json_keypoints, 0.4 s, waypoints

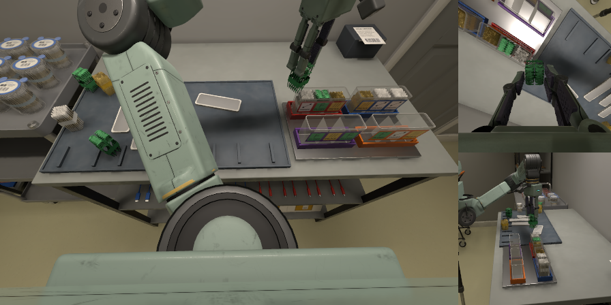R 602 -181 187, 1 0 -100, -53 85 0, 38. Base. Head -1 60. Camera 222 -1 433, 50 -1 -86, -2 -100 0
{"arm": {"points": [601.4, -180.9, 306.9, 617.7, -205.1, 187.0, 586.9, -156.2, 186.9]}, "base": [0.0, 0.0, 0.000], "head": [-0.019, 1.046]}

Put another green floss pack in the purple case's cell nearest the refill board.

{"arm": {"points": [530.9, -214.0, 303.9, 532.9, -241.9, 183.9, 528.0, -185.7, 184.0]}}
